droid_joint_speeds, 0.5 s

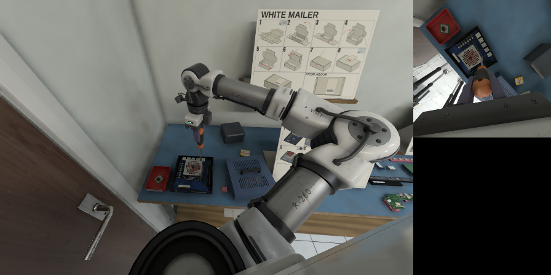R joints 78 110 -76 117 -66 93 -9, 631 -107 241, 0 0 -100, 77 -63 0, 31. Torso joints 675. Base. Head -16 45. Camera 248 -23 619, 68 -20 -71, -28 -96 0

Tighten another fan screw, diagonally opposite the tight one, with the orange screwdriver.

[0.01, 0.00, -0.01, 0.00, -0.01, -0.01, 2.14, 0.80, 0.001, 0.000, 0.000, 0.000, 0.00, 0.00]
